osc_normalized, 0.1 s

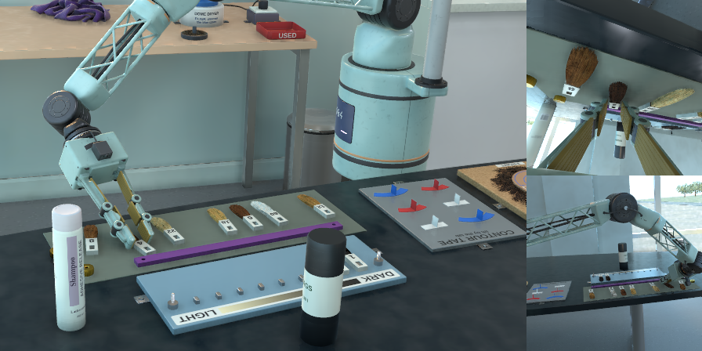R 878 620 27, -30 80 -52, -93 -35 0, 31. Camera 1170 2195 839, -31 -87 -39, -95 32 5

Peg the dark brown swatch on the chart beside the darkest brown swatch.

[0.000, 0.000, 0.000, 0.000, 0.000, 0.000, 0.76]
